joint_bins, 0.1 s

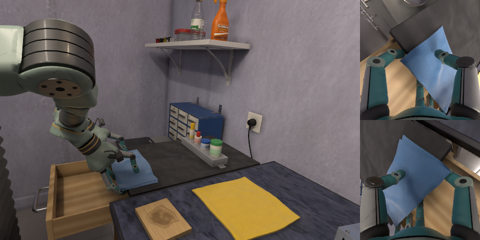R joints 99 17 -130 113 -159 75 97, 546 -79 150, 59 0 -81, -81 0 -59, 71, tips 0 -43 146, 38 22 147, -38 22 147. L joints 99 16 -129 113 -159 77 96, 548 79 150, 59 2 -81, 81 -1 59, 71, tips 0 43 147, 38 -22 147, -38 -22 147. Torso joints 251. Base. Camera 405 -667 529, 46 84 -28, 88 -47 7

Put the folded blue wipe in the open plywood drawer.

128 128 128 129 128 128 128 111 128 129 128 127 127 128 129 128 128 128 128 128 129 128 128 128 112 128 127 128 127 129 128 129 128 128 128 128 128 128
